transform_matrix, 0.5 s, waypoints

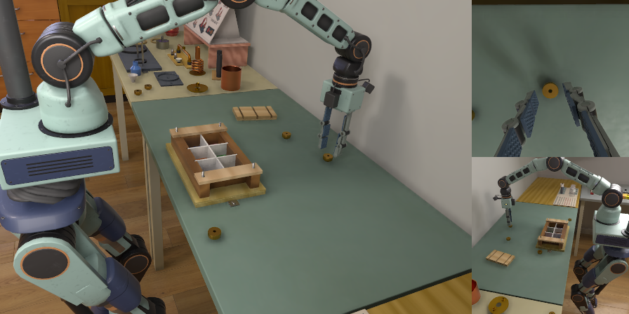R 680 -50 51, 0 0 -100, 26 -97 0, 43. Base. Camera 39 -813 564, 36 78 -51, 92 -38 6
matrix: 0.967 0.256 -0.003 0.680 0.256 -0.967 -0.002 -0.050 -0.004 0.002 -1.000 0.051; gripper: 0.043
base: 0.000 0.000 0.000

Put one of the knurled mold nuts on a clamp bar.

matrix: 0.967 0.256 -0.003 0.679 0.256 -0.967 -0.003 -0.050 -0.004 0.002 -1.000 0.026
